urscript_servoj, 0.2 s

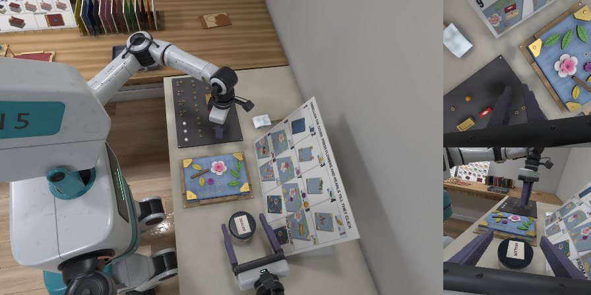R joints 81 77 -88 101 -20 61 -87, 438 -186 96, 7 95 -31, 100 -8 0, 105. L joints 104 33 -92 88 -78 96 18, 494 155 64, -1 0 -100, -61 -79 1, 24. Torso joints 206. Base. Camera 284 -343 898, 20 45 -87, 94 -35 3
servoj([1.4093, 1.3354, -1.5310, 1.7646, -0.3559, 1.0560, -1.5192]) # right
rq_move(47) # right
servoj([1.8157, 0.5732, -1.6062, 1.5437, -1.3588, 1.6745, 0.3187]) # left
rq_move(206) # left
set_torso([0.206])
set_base([0.000, 0.000, 0.0000])

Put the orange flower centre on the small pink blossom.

servoj([1.4051, 1.3347, -1.5327, 1.7630, -0.3549, 1.0552, -1.5257]) # right
servoj([1.8109, 0.6331, -1.6254, 1.4470, -1.3880, 1.6786, 0.1332]) # left
set_torso([0.208])
set_base([0.000, 0.000, 0.0001])
